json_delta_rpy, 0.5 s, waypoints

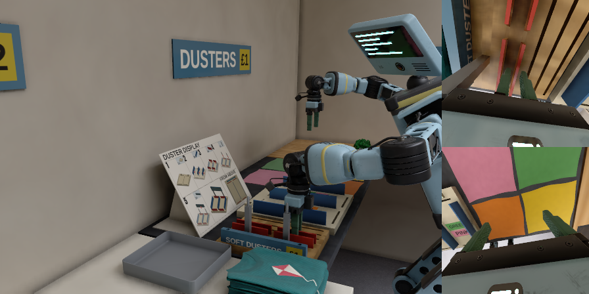R 546 -291 252, 0 1 -100, 0 -100 -1, 110. L 386 467 58, 0 0 -100, 0 -100 0, 20. Base. Camera 79 1514 551, 46 -86 -21, -88 -47 -1

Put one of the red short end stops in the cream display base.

{"right": {"position": {"x": -0.1, "y": 0.1, "z": 0.1}}, "left": {"position": {"x": 0.2, "y": -0.5, "z": -8.0}, "rotation": {"roll": 0.1, "pitch": -0.1, "yaw": 0.0}}, "base": {"forward": 0.1, "left": 0.1, "turn_left": 0.0}}
